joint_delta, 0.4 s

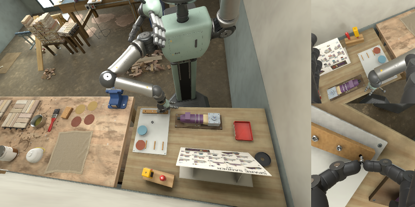R joints 97 46 -123 130 -63 -13 59, 362 -206 31, -1 3 -100, -34 94 3, 3, tips 0 -13 129, 23 91 138, 0 8 130, -23 91 139. L joints 163 -1 -82 80 -78 25 -120, 389 -189 707, 69 -38 -61, -58 -80 -15, 126, tips 0 76 145, 23 -74 147, 0 -74 147, -23 -74 147. Torso joints 794. Base. Camera 901 -93 1087, -50 -15 -85, 5 98 -21

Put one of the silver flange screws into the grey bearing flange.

R537364570517462568667497t500506497i500499501m500492496r500499500 L499501500502500499501500 B500500500
